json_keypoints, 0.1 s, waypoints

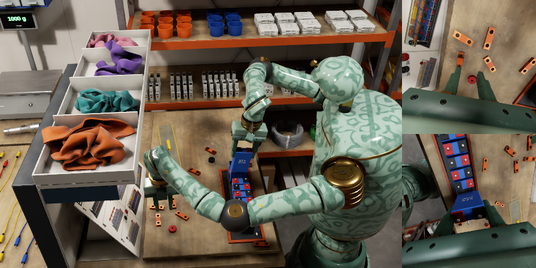R 392 74 213, 15 4 -99, 94 32 15, 58. L 622 264 92, -1 0 -100, -93 -37 1, 34. Base. Camera 265 1084 1077, 21 -77 -61, -97 -25 -2
{"right": {"points": [374.3, 68.8, 331.1, 355.6, 61.7, 206.6, 428.5, 86.2, 218.5]}, "left": {"points": [623.5, 264.2, 211.7, 597.0, 253.8, 92.0, 647.0, 273.7, 91.3]}, "base": [0.0, 0.0, 0.000]}

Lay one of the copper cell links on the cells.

{"right": {"points": [373.9, 68.9, 322.8, 360.0, 63.7, 199.1, 422.7, 84.4, 209.2]}, "left": {"points": [644.1, 269.9, 193.0, 619.5, 260.2, 72.9, 669.5, 280.2, 73.1]}, "base": [0.0, 0.7, -0.001]}
